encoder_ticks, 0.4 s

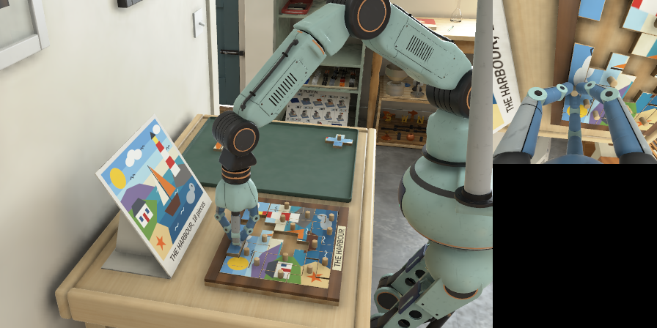R joints -48 45 83 -7 48 -118, 381 436 43, 0 1 -100, -98 18 0, 7, tips 0 -12 146, 9 5 146, -11 6 146. Torso joints 291. Base. Camera 8 1284 729, 33 -81 -48, -93 -38 -1
1507,2562,2987,1973,2589,705,7,0,-12,146,9,5,146,-11,6,146,291,0,0,2048

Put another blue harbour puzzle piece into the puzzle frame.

1507,2571,2983,1972,2583,706,0,0,-4,142,0,0,141,-2,0,141,291,0,0,2048
